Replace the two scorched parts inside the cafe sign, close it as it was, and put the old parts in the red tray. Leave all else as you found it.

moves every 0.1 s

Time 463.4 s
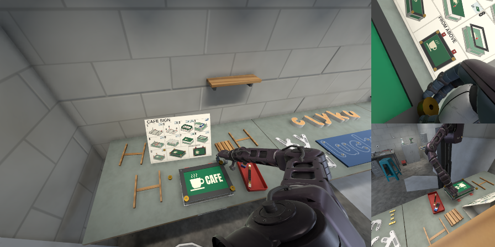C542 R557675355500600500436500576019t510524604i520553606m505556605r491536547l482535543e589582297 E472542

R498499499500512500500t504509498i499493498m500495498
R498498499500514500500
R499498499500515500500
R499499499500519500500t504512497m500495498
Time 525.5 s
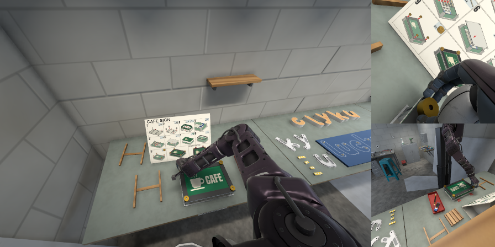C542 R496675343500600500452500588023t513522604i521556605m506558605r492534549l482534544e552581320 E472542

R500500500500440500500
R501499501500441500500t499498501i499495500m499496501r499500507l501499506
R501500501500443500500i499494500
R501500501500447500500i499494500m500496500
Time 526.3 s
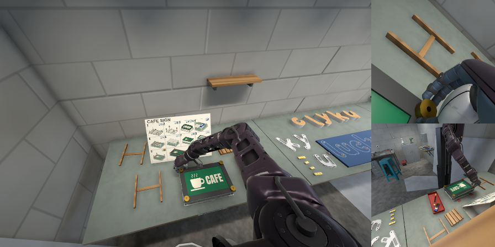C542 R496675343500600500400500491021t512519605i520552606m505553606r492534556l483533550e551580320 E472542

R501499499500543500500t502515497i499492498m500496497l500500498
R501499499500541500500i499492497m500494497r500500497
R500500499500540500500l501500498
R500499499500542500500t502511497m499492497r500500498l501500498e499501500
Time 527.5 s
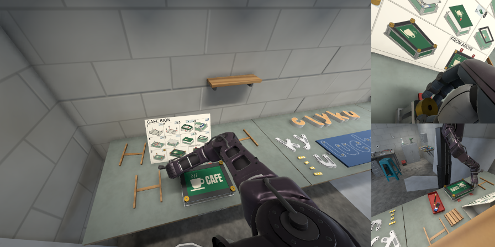C542 R497676343499600500549501587019t513522604i521552606m505554605r492534549l482533544e538589317 E472542

R499499497500556499500e450492501
R499499497500556499500e452492497
R500499497500557500500e456495493
R499499498500554500500t502508498i498492498m500495498r500501499e461500489
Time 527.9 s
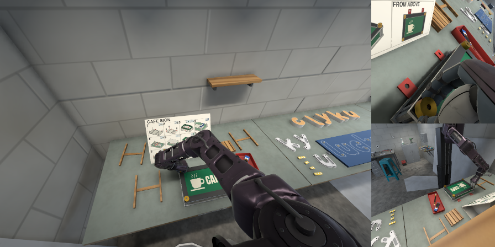C542 R497676342500600500597500524018t511522604i522553606m505553605r492534548l482534544e519586316 E472542

R497498499500540500500t502503500i499497500m500499500e471502489
R497498499501523500500t502500500i500501500m500502500r500499500
R498499498501510501500t502497500i500503499m500503500r500499500
R498499499t502495500i500504499m500505500
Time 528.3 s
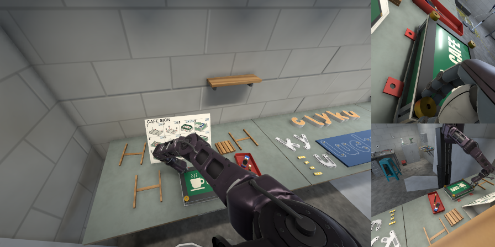C542 R497675342500600500599500485021t510521604i522554606m505555605r492534548l482534544e511587313 E472542

R499499500500500500500t502491500i499511499m500509500r500500503l500500502
Rt501495500i498511499m500507500r500499503l500499503
Ri498506500r500500506
Rl500499504
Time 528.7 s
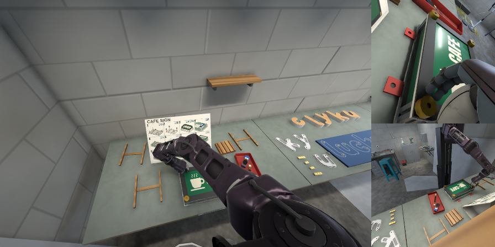C542 R497675343500600500599500484037t512514604i521565605m505563605r492534550l482533546e511588313 E472542

Rt500501500i500498500
Rr500500502l500501502
R501499499i500499500l500500501
hold
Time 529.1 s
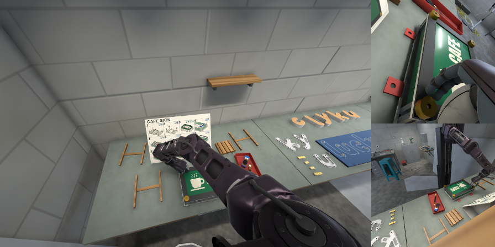C542 R497675343500600500599500484036t512515604i520564605m505564605r492534555l482533549e511587314 E472542

hold
hold
R499500499500475500500l501500501e504486508
R499500499500451500500
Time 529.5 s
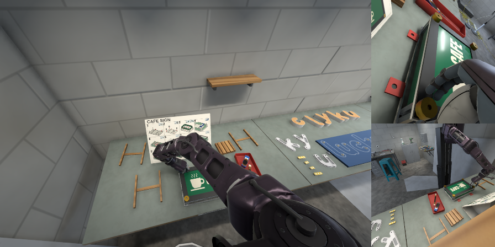C542 R497675343500600500599500488036t512515604i520564605m505564605r492534555l482532549e512585315 E472542

R501500498500440500500e521479516
R501500497500439500500e532490513
R500500497499439500500e544499510
R499500498500439500500e554507505
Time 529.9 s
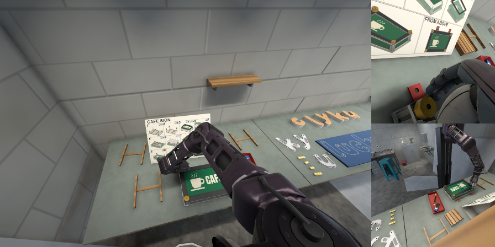C542 R497676343500600499565500576036t512515604i520564605m505564605r492534555l483532550e524580321 E472542

R498500498500439501500e560510500
R499499499501440501500t500504500i500495500m500495500e559507496
R500499500501439501500e553501495
R500499500501442501500t500504500i500495500m500495500e542497495
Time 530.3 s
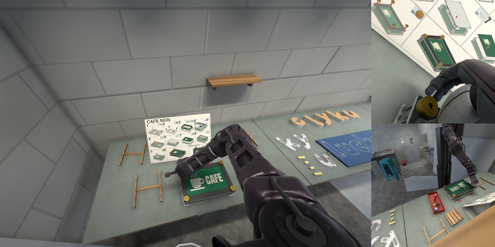C542 R496676343500600499482501598030t512518604i520560605m505560605r492534555l483532550e547582320 E472542

R500499499500459501500t500503500i500495500m500495500
R500499500500482500500t500503500i500495500m500495500
R499500501500516500500t500503500i499500500m501500500
R499500500500544500500t500503501i500501500m500501500
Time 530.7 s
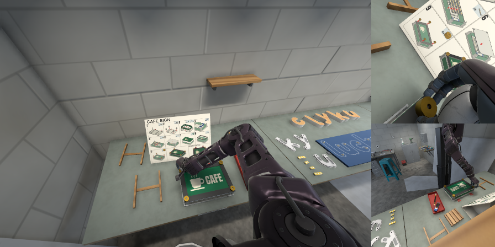C542 R496675343500600500456500590023t512521604i520556605m505556605r492534555l483532550e552582319 E472542

R500500498500558500500t500499500i500499500m500499500e476521495
R500500499500561500500t501504499i500495499m499496499l500501499e467518496
R500500499500562499500t501509497i499492498m500493498r500500498l500500498e459512498
R500500498500561499500t501512497i499492498m500493498e450501501
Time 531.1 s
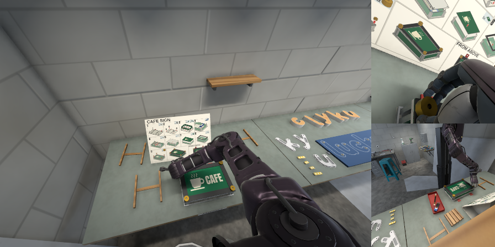C542 R497676343499600499529501596021t513522604i520556605m505556605r492534555l482533550e540589317 E472542

R500500499500561499500r500500497l500500498e446494501
R499499499501561499500t503510498l501500498e447492498
R499498499500561499500t504508498m500495498r500500498e452495494
R499498499500558499500t503506499m500496499e458499490
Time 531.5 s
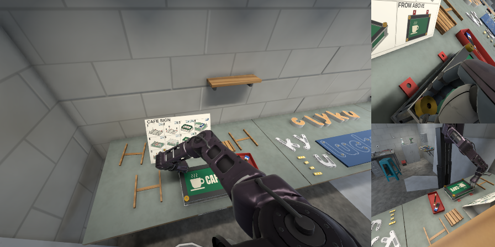C542 R497676343500600500592500540014t511526603i520552604m505553605r492534552l483533547e520587317 E472542

R499498500500543499500t501502500i500499500m500499500r499500500l499500500e470502489
R498498501501524500500t501499500i500501500m500503500r500500501l499500501
Rt502497500i500503500m500504500
R499498500500503500500t502495500i500505500m500506500
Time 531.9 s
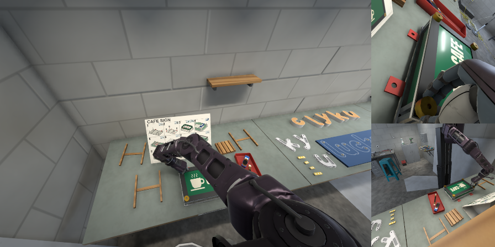C542 R497676343500600500599500488018t509523604i520554605m506555605r492534552l482533548e512588314 E472542

R499498500500501500500t503491500i500510500m500510500r500500502l500500501
R500499499t503490500l500500501
Rt502495500m500505500l500500502
Rr500500502
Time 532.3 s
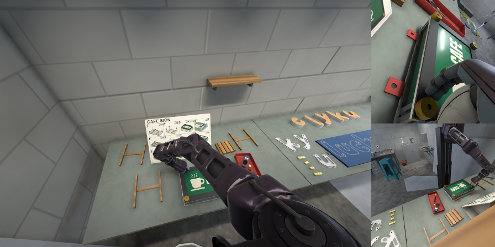C542 R497676343500600500599500487036t512515604i520563605m506563605r492534554l482533549e512588314 E472542

R499499499t500501501
R499497499e498495502
R500494498t500494500i500506500m500506500
R501489498500499500500i500507500m500507500
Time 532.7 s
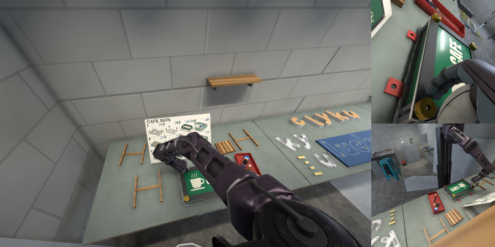C542 R497674343500600500599500487039t513514605i520565605m506565605r492534555l482533550e512586315 E472542

R504486497500496500500t500494500
R511484492500487500500
R520485487500478500500
R527487482500472499500e537477515
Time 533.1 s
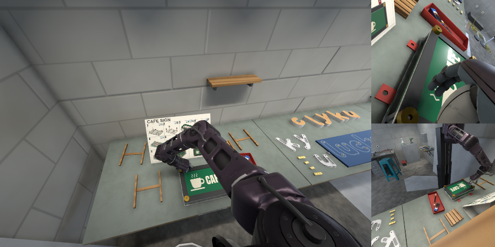C542 R502668340500600500600500505050t513508605i520571605m506571605r492534555l482533550e520576321 E472542

R530488480500468499500e541484511
R533488479500463500500
R535488477499460500500
R537488475499459500500e546485502
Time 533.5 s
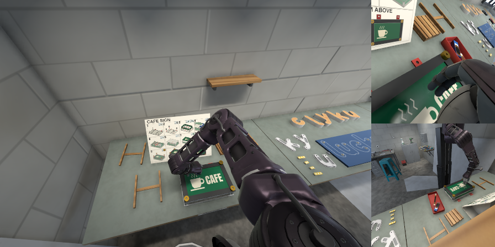C542 R514664334500600501588500548050t513508605i520571605m506571605r492534555l482533550e537569325 E472542

R536488476499460500500e556494495
R534489477500462500500e562498489
R532489479500464500500e563497483
R532490479500464500500e568495475
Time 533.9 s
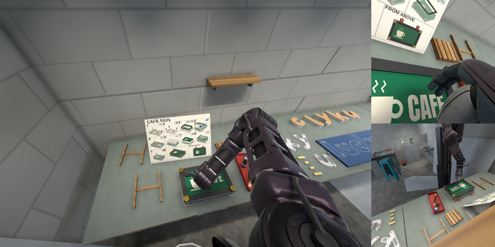C542 R529660324500600500547500588050t513508605i520571605m506571605r492534555l482533550e562567321 E472542

R530489480500465500500e572494464
R530489480501465500500e576491451
R531490481501465501500e573487439
R530490481500467501500e564484432
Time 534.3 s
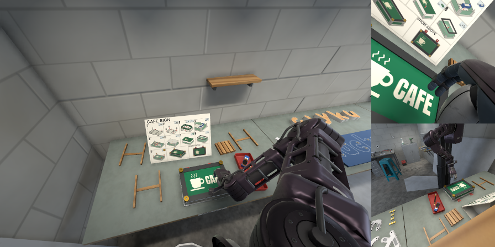C542 R542655316500600500498500600050t513508605i520571605m506571605r492534555l482533550e592563302 E472542

R528490483500469500500e550483434
R522492487501475500500e533484449
R516495491500482500500e518486469
R508498496500490500500
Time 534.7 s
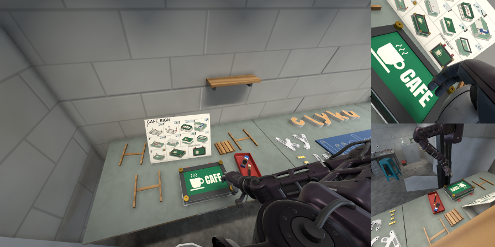C542 R553651309500600500456500590050t513508605i520571605m506571605r492534555l482533550e606556281 E472542

R502499500
hold
hold
hold
hold
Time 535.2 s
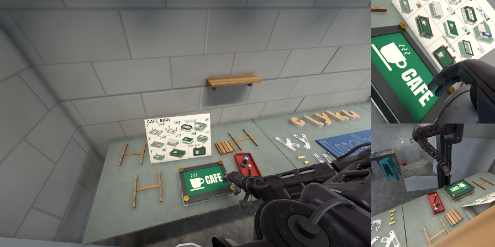C542 R554651309500600500453500588050t513508605i520571605m506571605r492534555l482533550e607555279 E472542

R497500500
R497501501
hold
R498500501
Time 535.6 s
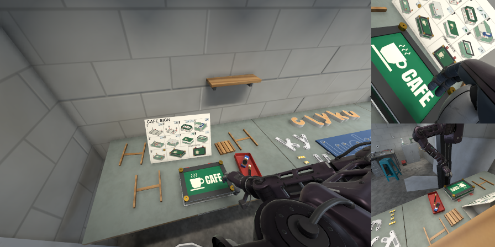C542 R554651309500600500453500588050t513508605i520571605m506571605r492534555l482533550e607556280 E472542

hold
hold
hold
hold
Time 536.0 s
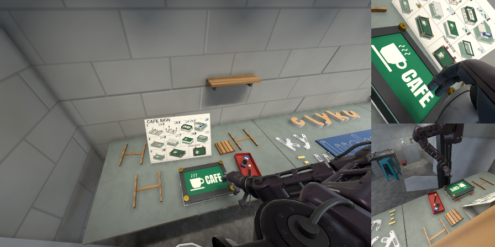C542 R554651309500600500453500588050t513508605i520571605m506571605r492534555l482533550e607556280 E472542

hold
hold
hold
hold
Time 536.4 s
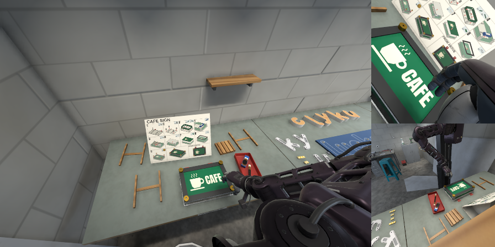C542 R554651309500600500453500588050t513508605i520571605m506571605r492534555l482533550e607556280 E472542

done
